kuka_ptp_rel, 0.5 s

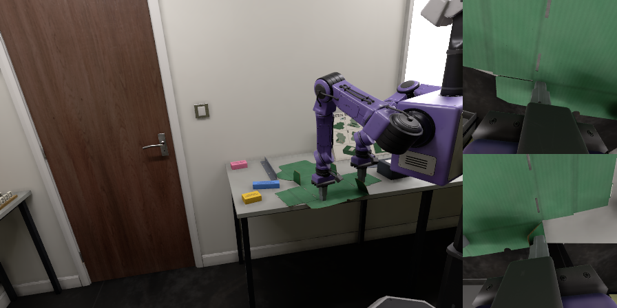R joints 97 21 59 113 -76 -73 125, 365 -33 64, 0 -1 -100, -21 -98 1, 0. L joints 120 -1 13 110 -41 -18 45, 421 165 15, 1 0 -100, -21 -98 0, 0. Torso joints 823. Base. Camera -369 1048 695, 83 -44 -35, -50 -86 -10

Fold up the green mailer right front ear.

R: PTP_REL {A1 -6.35, A2 -4.88, A3 -1.06, A4 -7.62, A5 -4.15, A6 2.35, A7 -0.82}
L: PTP_REL {A1 -0.46, A2 0.23, A3 0.06, A4 -0.30, A5 -0.83, A6 -0.07, A7 0.61}
L: GRIP(0.1)
SET_torso({t1 1.8})
